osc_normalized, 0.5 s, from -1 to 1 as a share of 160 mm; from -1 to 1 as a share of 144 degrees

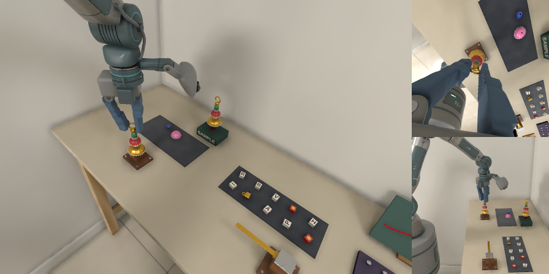R 497 161 129, 2 -1 -100, 57 -82 3, 19. Camera 192 -191 503, 67 32 -66, 51 -86 10

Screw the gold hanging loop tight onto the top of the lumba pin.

[0.009, -0.003, -0.001, 0.000, -0.001, 0.019, 0.24]
